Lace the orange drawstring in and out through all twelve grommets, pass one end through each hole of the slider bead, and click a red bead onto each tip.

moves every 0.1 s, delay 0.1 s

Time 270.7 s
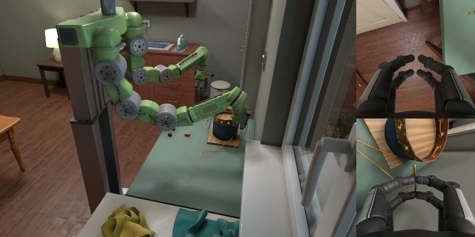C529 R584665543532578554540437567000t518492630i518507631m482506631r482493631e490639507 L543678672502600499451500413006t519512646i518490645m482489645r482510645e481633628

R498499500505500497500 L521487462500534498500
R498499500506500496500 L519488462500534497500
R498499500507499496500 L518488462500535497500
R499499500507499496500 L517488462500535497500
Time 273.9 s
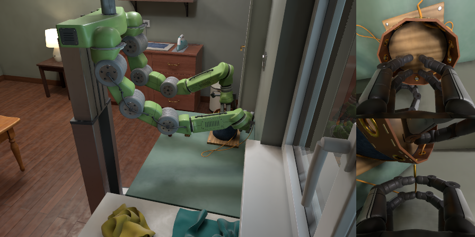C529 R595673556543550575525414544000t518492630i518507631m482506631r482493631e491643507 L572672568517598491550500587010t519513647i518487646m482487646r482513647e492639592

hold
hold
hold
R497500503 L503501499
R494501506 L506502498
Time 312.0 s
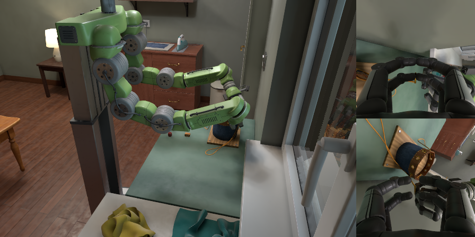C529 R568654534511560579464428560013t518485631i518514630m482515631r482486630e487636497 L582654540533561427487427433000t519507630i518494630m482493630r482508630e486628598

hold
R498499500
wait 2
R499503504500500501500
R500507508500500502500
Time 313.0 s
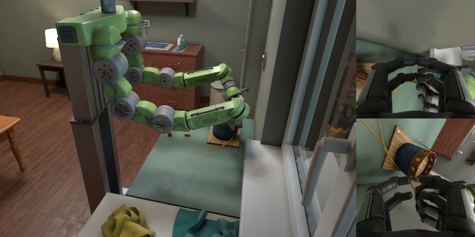C529 R568657538510560579466427560013t518485631i518514630m482515631r482486630e487637499 L582654540533561427487427433000t519507630i518494630m482493630r482508630e486628598

R499503505
hold
hold
hold
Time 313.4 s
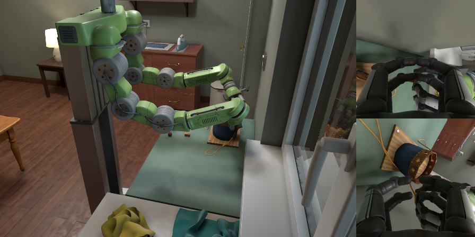C529 R569659540510561579466428560013t518485631i518514630m482515631r482486630e487637500 L582654540533561427486427433000t519507630i518494630m482493630r482508630e486628598

Rt500506500i500495500m500495500r500505500
hold
Rm500495500
Rt500504500i500495500m500495500r500505500
Rt500503500i500495500m500495500r500505500
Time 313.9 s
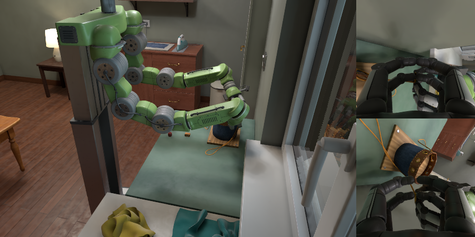C529 R569659540510561579466428560003t518491631i518510630m482510631r482490630e487637500 L582654540533561427486427433000t519507630i518494630m482493630r482508630e486628598

Rt500503500i500495500m500495500r500500501
Rt500504500i500495500m500500499r500499499
Rt500505500i500495500r500499499
Rt500505499i500494499
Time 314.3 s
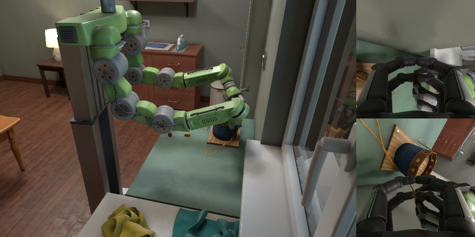C529 R569659540510561579466428560000t518494632i518506632m482508631r482490631e487637500 L582654540533561427486427433000t519507630i518494630m482492631r482508630e486628598

Ri500496498m500499499
Rt500503497i500494496m500495498r500505498
Rt500505496i500492495m500493497r500506497
Ri500492495r500506497
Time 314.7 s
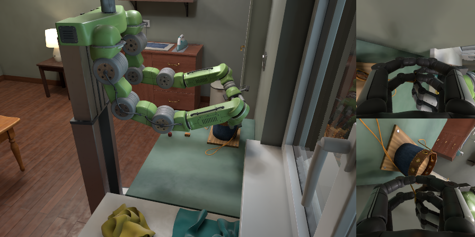C529 R569659540510561579466428560000t518495632i518506632m482508630r482490631e487637500 L582654540533561427486427433000t519507630i518494630m482492631r482508630e486628598

hold
Lm500503499r500497499
Lt500503500i500497500m500499499r500501499
Lt500506501i500493501m500494500r500505500
Lt500507501i500492501m500493500r500507500
hold
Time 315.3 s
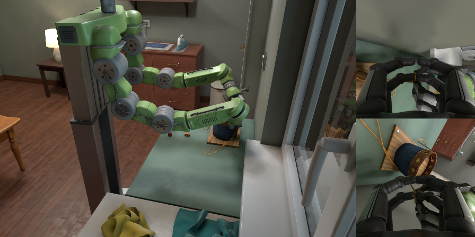C529 R569659540510561579466428560000t518495632i518506632m482507630r482491630e487637500 L582654540533561427486427433005t519511630i518490630m482490630r482510630e486628598

hold
Li500498500
Lm500499500
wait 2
L499499501
hold
R497499500501500499500 L500496503
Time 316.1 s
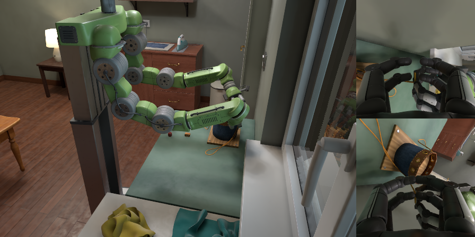C529 R569659540510561579466428560000t518495632i518506632m482507630r482491630e487637500 L582654540533561427486427433014t519515631i518485631m482485631r482515631e486628598

R494500499503499496500 L502493506
R494499499507498491500 L503491509501501499500
R496496499512496486500 L502493510502502497500
R500492500515495480500 L501495510504504495500
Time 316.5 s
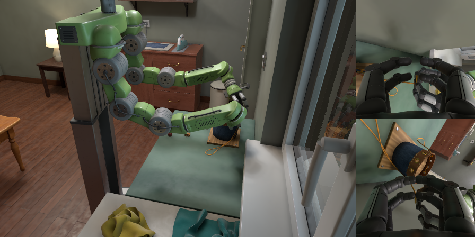C529 R567659540512557581461427556000t518495632i518506632m482507630r482491630e485639499 L583652542533561428486427433014t519515631i518485631m482485631r482515631e487627598

R501491500518496474500 L500497511506507494500
R502489500519497471500 L498498512509509492500
R502490500519499470500 L496501513511511490500
R502489501518501469500i500492495m500495497 L494503514512514489500
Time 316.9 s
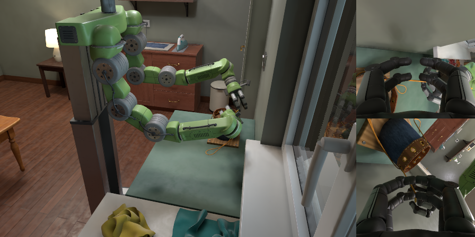C529 R568655540521531593434434537000t518495632i518506632m482506630r482491630e480646497 L584651547532564430474435429014t519515631i518485631m482485631r482515631e488626599

R502490501518503469500t500505496i500491495m500494497r500506497 L494504515513515489500
R502490501518505469500t500506495i500490494m500493496r500507496 L495503515513516488500
R502491501518507469500m500492496r500508496 L495503515513516488500
R502491502518510470500t500507495i500489493m500492495r500509495 L494503516513517488500
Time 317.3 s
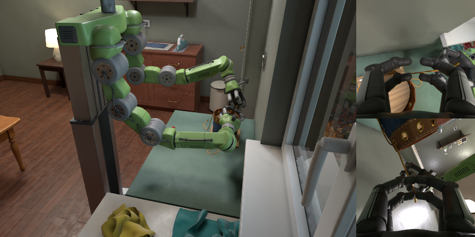C529 R570649540531491595410464525000t518495631i518506632m482506630r482491630e476651497 L582653554529572436446457427014t519515631i518485631m482485631r482515631e489626600

R502490502518512471500i500488492m500491494r500510494 L494503516513517489500
R500486499517512475500t500508495i500487492m500490494 L494503515512518489500
R498480494513510481500t500508494m500489493r500511493 L495504515512518490500
R495471488508506488500t500509494i500486491r500512493 L495504516512518490500
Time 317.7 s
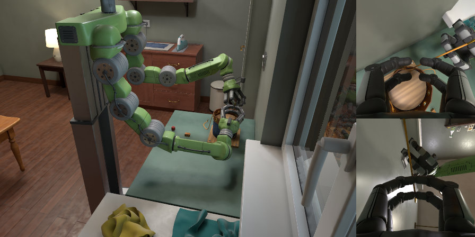C529 R571643540534457583406492535000t518495631i518506631m482506630r482491630e475654500 L580654560526578443424480438014t519515631i518485631m482485631r482515631e489626601

R492465483i500485490m500488492r500513492 L494503516512519490500
R491460479t500510493m500487491 L493503515512519491500
R491459478501500500500i500484489m500486491r500514491 L494503515511519491500
R491460479t500511492i500483488m500486490r500515490 L495503515511520491500
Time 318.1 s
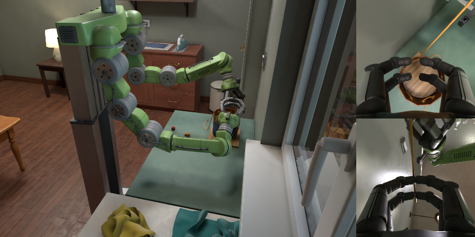C529 R569629533534451580407497538000t518495631i518506631m482506630r482491630e472655499 L578656567523584450409500459014t519515631i518485631m482485631r482515631e489626602

R491460479i500482488m500485490r500516490 L495504515511520492500
R492460479t500512491i500481487m500484489r500516489 L495504515511520493500
R491460479i500481486m500483488r500517488 L494504516511521493500
R491460479t500513491i500480486r500518488 L494503516510521493500
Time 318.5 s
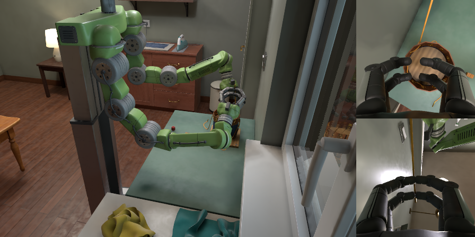C529 R566615525534450580408497538000t518495631i518506631m482506630r482491630e470654496 L576658572520588456402514484014t519515631i518485631m482485631r482515631e490627603

R491460479t500513490i500479485m500482487 L494503516510521493500
R491460479t500514490i500479484m500481486r500519487 L494504515510521494500
R491460479t500514489i500478483r500520486 L494504515510521494500
R491460479t501515489m500480485e505493493 L494504515510522495500e505505501
